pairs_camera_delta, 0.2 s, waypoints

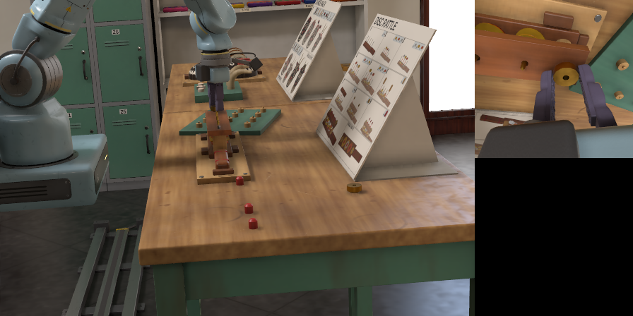R -42 -119 1775, 6 97 24, -42 -19 89, 25. Base. Camera 405, -6 -97 -25

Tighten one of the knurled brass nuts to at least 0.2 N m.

position x=-1 y=+0 z=+0 rotation rx=+0.0 ry=-0.4 rz=-0.1 grip=-25 | base forward=+0 left=+0 turn_left=+0.0
